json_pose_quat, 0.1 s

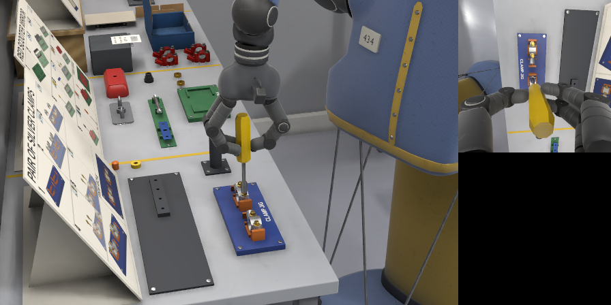R 550 19 140, 7 -2 -100, 88 -47 7, 18, tips 0 -20 158, 15 20 160, -15 20 160. Base. Camera 1287 977 813, -52 -70 -49, -80 60 -2
{"arm": {"position": [0.550, 0.019, 0.140], "rotation": [0.029, 0.856, 0.515, 0.025], "gripper": 0.018, "thumb": [0.000, -0.020, 0.158], "index": [0.015, 0.020, 0.160], "middle": [-0.015, 0.020, 0.160]}, "base": [0.000, 0.000, 0.000]}

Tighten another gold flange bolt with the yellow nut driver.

{"arm": {"position": [0.550, 0.020, 0.135], "rotation": [0.034, 0.898, 0.439, 0.021], "gripper": 0.003, "thumb": [0.000, -0.017, 0.157], "index": [0.015, 0.016, 0.159], "middle": [-0.015, 0.017, 0.159]}}
